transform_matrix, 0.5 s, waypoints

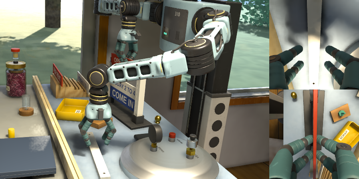R 297 -63 249, 1 4 -100, 99 17 2, 0, tips 19 -6 130, 19 8 131, -19 8 131, -19 -7 130. L 518 271 58, 0 0 -100, -99 10 0, 43, tips 18 30 131, 19 -30 131, -19 -30 131, -19 30 131. Base. Camera 826 1220 556, -39 -87 -30, -92 39 8
right matrix: -0.170 0.985 0.011 0.297 0.985 0.169 0.039 -0.063 0.036 0.017 -0.999 0.249; gripper: 0.000; thumb: 0.019 -0.006 0.130; index: 0.019 0.008 0.131; middle: -0.019 0.008 0.131; ring: -0.019 -0.007 0.130
left matrix: -0.104 -0.995 -0.001 0.518 -0.995 0.104 -0.004 0.271 0.004 0.000 -1.000 0.058; gripper: 0.043; thumb: 0.018 0.030 0.131; index: 0.019 -0.030 0.131; middle: -0.019 -0.030 0.131; ring: -0.019 0.030 0.131
base: 0.000 0.000 0.000

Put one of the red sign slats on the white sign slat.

right matrix: -0.170 0.985 0.010 0.297 0.985 0.170 0.024 -0.061 0.022 0.014 -1.000 0.244; thumb: 0.019 0.022 0.110; index: 0.019 -0.031 0.098; middle: -0.019 -0.033 0.097; ring: -0.019 0.030 0.100
left matrix: -0.102 -0.995 0.005 0.518 -0.995 0.102 -0.003 0.270 0.003 -0.005 -1.000 0.058; ring: -0.019 0.031 0.131
